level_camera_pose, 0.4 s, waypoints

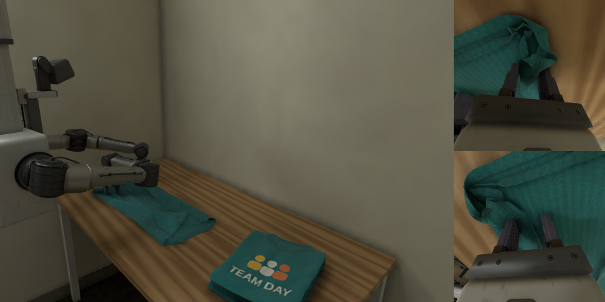R -570 665 1438, -15 97 19, 78 0 62, 43. L -443 664 1579, 0 100 0, 97 0 23, 37. Base. Camera 690, 1 29 96, 100 -3 0
R358666610485597519578500562043 L389666645500600500597500523037 B500500500

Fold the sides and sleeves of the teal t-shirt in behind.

R356666608485597519578500562034 L389666645500600500597500523032
